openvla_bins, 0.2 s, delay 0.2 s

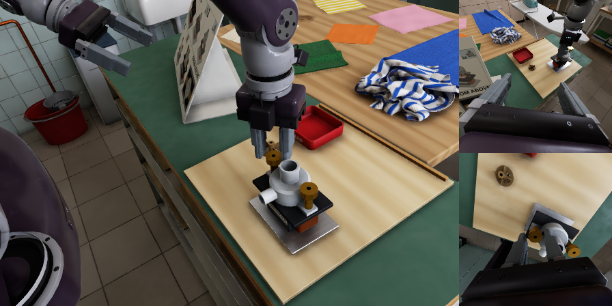R 75 -3 572, 13 75 65, 89 20 -40, 36. L -179 -191 635, 89 43 18, -21 72 -66, 94. Base. Camera 1393, -14 -75 -65

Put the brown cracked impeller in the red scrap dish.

129 108 155 168 120 106 97 128 128 128 128 128 128 255 128 128 128
